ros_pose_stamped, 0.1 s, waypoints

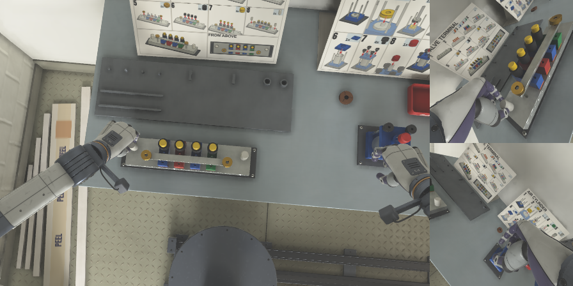R 438 -293 232, 0 0 -100, 95 30 0, 14, tips 15 26 124, 15 67 125, 6 43 74, -10 40 66, -22 39 60. L 458 315 73, 0 0 -100, -87 50 0, 5, tips 16 -33 124, 15 -63 126, 6 -44 70, -10 -40 62, -21 -40 56. Camera 325 86 1078, 16 0 -99, 9 -100 1
right_pose: {position: {x: 0.4378, y: -0.2930, z: 0.2323}, orientation: {x: -0.593, y: -0.806, z: -0.002, w: 0.001}}
right_gripper: {position: 0.0137}
right_thumb: {thumb_x: 0.0149, thumb_y: 0.0265, thumb_z: 0.1240}
right_index: {index_x: 0.0151, index_y: 0.0670, index_z: 0.1251}
right_middle: {middle_x: 0.0061, middle_y: 0.0434, middle_z: 0.0741}
right_ring: {ring_x: -0.0099, ring_y: 0.0405, ring_z: 0.0661}
right_little: {little_x: -0.0216, little_y: 0.0387, little_z: 0.0596}
left_pose: {position: {x: 0.4583, y: 0.3149, z: 0.0727}, orientation: {x: 0.502, y: -0.865, z: -0.001, w: 0.001}}
left_gripper: {position: 0.0049}
left_thumb: {thumb_x: 0.0161, thumb_y: -0.0332, thumb_z: 0.1238}
left_index: {index_x: 0.0152, index_y: -0.0626, index_z: 0.1256}
left_middle: {middle_x: 0.0064, middle_y: -0.0435, middle_z: 0.0697}
left_ring: {ring_x: -0.0098, ring_y: -0.0402, ring_z: 0.0617}
left_little: {little_x: -0.0208, little_y: -0.0397, little_z: 0.0555}

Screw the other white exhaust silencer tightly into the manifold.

right_pose: {position: {x: 0.4373, y: -0.2936, z: 0.2317}, orientation: {x: -0.592, y: -0.806, z: -0.002, w: 0.001}}
right_gripper: {position: 0.0131}
right_thumb: {thumb_x: 0.0147, thumb_y: 0.0264, thumb_z: 0.1239}
right_index: {index_x: 0.0148, index_y: 0.0667, index_z: 0.1251}
right_middle: {middle_x: 0.0057, middle_y: 0.0438, middle_z: 0.0743}
right_ring: {ring_x: -0.0099, ring_y: 0.0407, ring_z: 0.0660}
right_little: {little_x: -0.0216, little_y: 0.0392, little_z: 0.0593}
left_pose: {position: {x: 0.4573, y: 0.3142, z: 0.0732}, orientation: {x: 0.377, y: -0.926, z: -0.001, w: -0.001}}
left_gripper: {position: 0.0000}
left_thumb: {thumb_x: 0.0202, thumb_y: -0.0676, thumb_z: 0.1072}
left_index: {index_x: 0.0231, index_y: -0.0256, index_z: 0.1064}
left_middle: {middle_x: 0.0065, middle_y: -0.0435, middle_z: 0.0655}
left_ring: {ring_x: -0.0098, ring_y: -0.0406, ring_z: 0.0585}
left_little: {little_x: -0.0208, little_y: -0.0399, little_z: 0.0530}
